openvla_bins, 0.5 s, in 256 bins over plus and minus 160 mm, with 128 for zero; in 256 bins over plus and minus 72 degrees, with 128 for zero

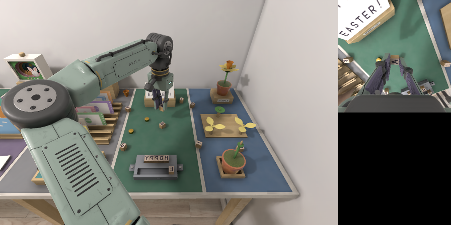R -32 -33 672, 0 75 67, 85 35 -40, 21. Base. Camera 513, 0 -75 -66

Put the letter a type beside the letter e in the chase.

134 187 53 127 163 159 36 128 128 128
